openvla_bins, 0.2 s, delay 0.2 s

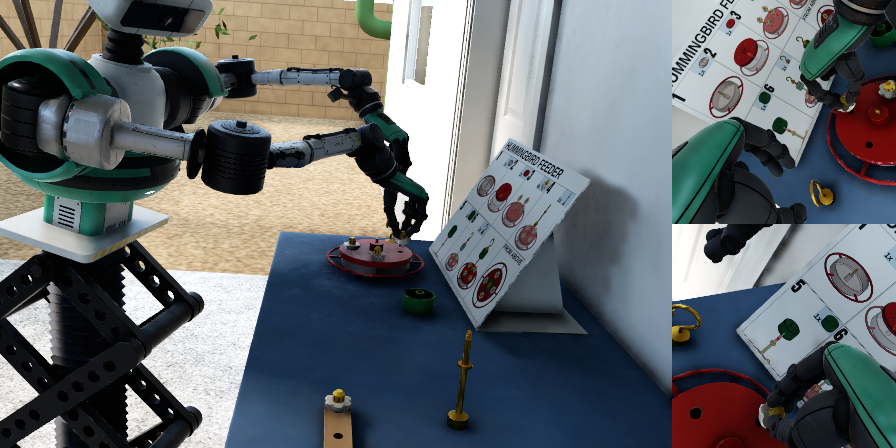R 135 12 1377, -2 95 32, 91 -12 39, 6, tips 15 35 124, 24 54 125, 6 57 125, -10 42 56, -22 42 51. L 108 -110 1501, -6 96 27, -81 -21 55, 34, tips 15 -22 125, 23 -71 126, 6 -72 126, -10 -40 66, -21 -39 60. Base. Camera 463, 7 -96 -27

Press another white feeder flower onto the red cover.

128 128 128 128 128 128 0 128 128 128 128 128 128 128 128 128 128 128 128 128 128 128 128 128 128 128 128 128 90 128 128 128 128 128 128 128 128 128 128 128 128 128 128 128 128 128 128
